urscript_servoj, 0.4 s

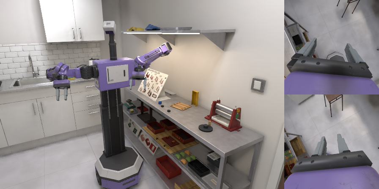R joints 98 128 102 141 55 90 8, 348 -482 283, 54 -20 -82, -35 -94 0, 37. L joints 136 41 64 132 74 61 42, 430 34 290, 47 -32 -82, -56 -83 0, 94. Torso joints 821. Base. Camera 1570 -554 691, -83 45 -33, 49 87 -2
servoj([1.7018, 2.2323, 1.7851, 2.4688, 0.9613, 1.5746, 0.1471]) # right
rq_move(155) # right
servoj([2.3824, 0.7166, 1.1184, 2.3065, 1.2877, 1.0604, 0.7410]) # left
rq_move(0) # left
set_torso([0.821])
set_base([0.000, 0.000, 0.0000])

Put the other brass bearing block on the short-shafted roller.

servoj([1.7005, 2.2265, 1.7863, 2.4685, 0.9582, 1.5770, 0.1517]) # right
servoj([2.3842, 0.7226, 1.1174, 2.3090, 1.2891, 1.0608, 0.7367]) # left
set_base([0.000, 0.000, 0.1402])
